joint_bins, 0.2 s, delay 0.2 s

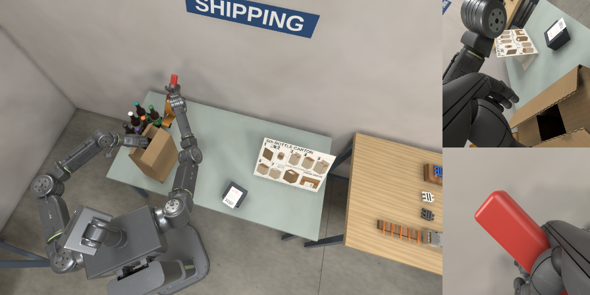R joints 60 30 -23 47 32 -38 110, 802 -396 1188, 86 47 -18, 35 -82 -46, 0, tips -1 30 98, 16 27 67, 4 26 67, -7 23 66, -17 26 68. L joints 91 11 -89 80 112 -51 -64, 514 -138 1170, 31 -20 -93, 47 88 -3, 64, tips 13 -1 104, 17 -77 106, 3 -78 105, -10 -79 102, -23 -79 90. Torso joints 867. Base. Camera -156 -304 2370, 37 -16 -91, -40 -92 0

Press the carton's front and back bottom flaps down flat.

128 128 128 128 128 128 128 0 128 128 128 128 128 128 128 128 128 128 128 128 128 128 128 121 129 127 128 126 131 124 205 128 128 128 128 128 128 128 128 128 128 128 128 128 128 128 128 128 128 128
